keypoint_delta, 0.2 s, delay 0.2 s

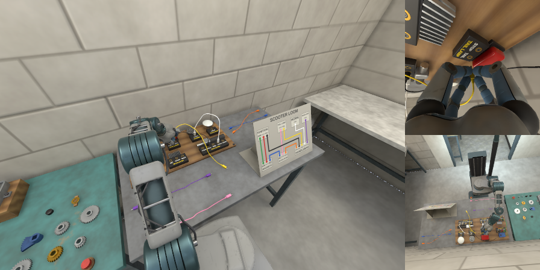R -180 611 658, 17 78 60, -36 -51 78, 13, tips 0 -13 156, 14 0 155, 0 19 157, -19 0 157. Base. Head -28 42. Camera 1554, 0 67 74, 100 0 0

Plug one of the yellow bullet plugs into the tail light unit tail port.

R499504498497493510506506491i500500500m500495498r504500498 B500500500
